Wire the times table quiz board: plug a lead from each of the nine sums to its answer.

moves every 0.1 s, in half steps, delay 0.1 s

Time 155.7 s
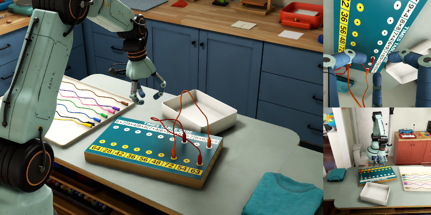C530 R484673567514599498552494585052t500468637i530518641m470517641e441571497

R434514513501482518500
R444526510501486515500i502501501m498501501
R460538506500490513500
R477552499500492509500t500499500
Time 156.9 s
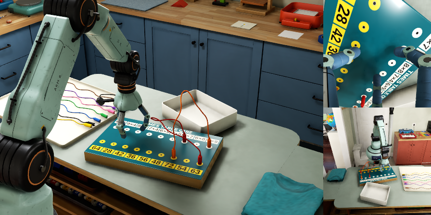C530 R470702567500600500540500592070t500457645i537521645m463521646e444579507

hold
R500500500
hold
R500504500
R500516500
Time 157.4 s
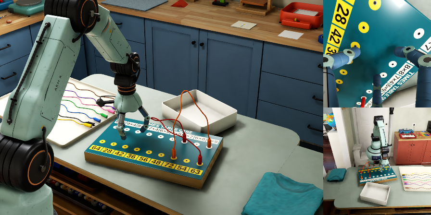C530 R470703567500600500540500592070t500457645i537521645m463521646e445580508

R500530500
R500532500
R500526500
R500518500
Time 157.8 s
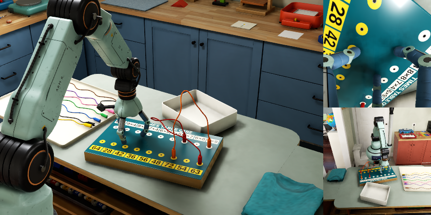C530 R470709567500600500540500592070t500457645i537521645m463521646e446582510

R499516498
R500514500
R501512497
R505510493500504500500m500501501
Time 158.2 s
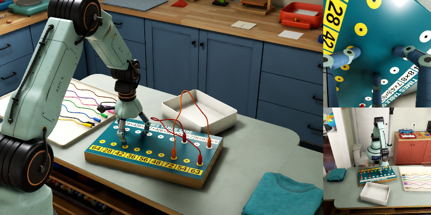C530 R470709567500600500540500592069t500457645i537521645m463521645e446583511

R512510489498508501500i500501501
R520510482498510501500t500499501
R526512477500512500500i496501501m496499501
R530512475498512501500i492500500m495499501
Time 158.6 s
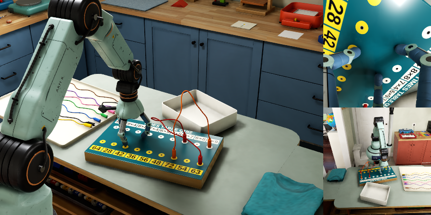C530 R472709565500600501545499589073t500458645i545522646m466523645e447582509

R530510475497514499500t500503500i492499501m502496500
R529510473499514498500t500507499i489496500m506494499
R530510472499514498500i488495499m507494498
R529510473497514499500t500506499i485494499m506495498
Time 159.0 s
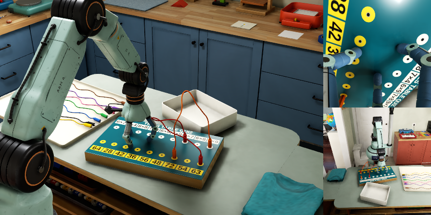C530 R477709561500600501552499585068t500461645i545523646m468519645e449581507

R526510477496514500500t500503499
R524510480496512500500m502499498
R520510482496508497500t500491502i493500500m489507503
R513510486496506497500t500490502i492500500
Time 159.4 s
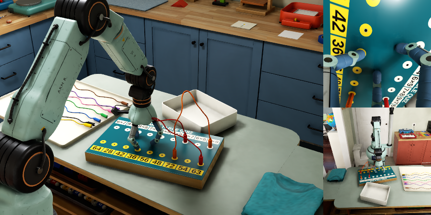C530 R482709556499600502560499580058t500467644i544520646m474515642e452581505

Ri491500500
Rt500491501i491501499m492504501
Rt500491501i490501499m491504501
Rt500491501i490501499m490504501
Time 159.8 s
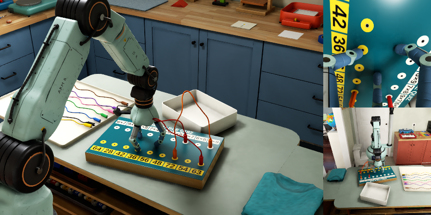C530 R483709555499600501562499579065t500462645i541521645m469519644e452581505

R501506497t500490502i493501500m490505502
R496494500m490505502
R485482506500502500500t500492502i498500501
R474470514500504500500t500501500i504499501m498501501
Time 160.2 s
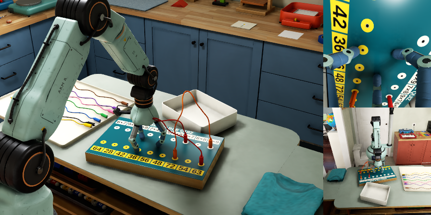C530 R483709555500600500562500579071t500453646i532522645m461522646e452581505

R462466523499506503500t500505499i506499500m503498499
R449468536500508504500m505498499
R443472551502508504500
R440480562502510504500i501500500m502499500
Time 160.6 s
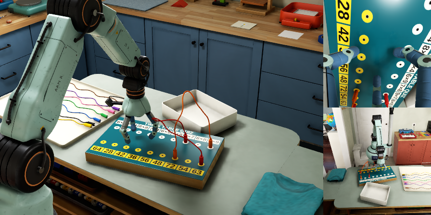C530 R475702560498600500565501576072t500456646i536521645m461522645e447578504

R440490569500510504500t500501500
R441496575501510506500
R442496577501512506500
R440496578500512504500
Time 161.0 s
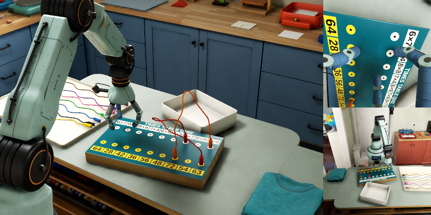C530 R461699575496600501571502571070t500457645i537521645m462522645e442581510

R442498577502510504500
R442498577503510505500
R446502572503510505500
R455510560502508504500
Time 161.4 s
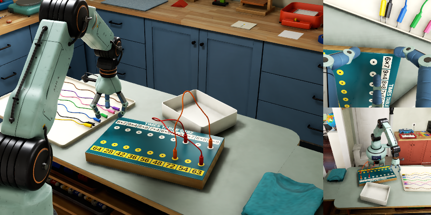C530 R448698592493600502576504564070t500457645i537521645m462522645e437588519

R462518548501506502500
R476526531501504502500
R486528517
R497522506
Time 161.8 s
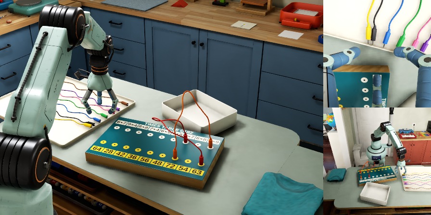C530 R440702603491600502579506561070t500457645i537521645m462522645e434596526

R500516500
R500508500
R500502500
hold
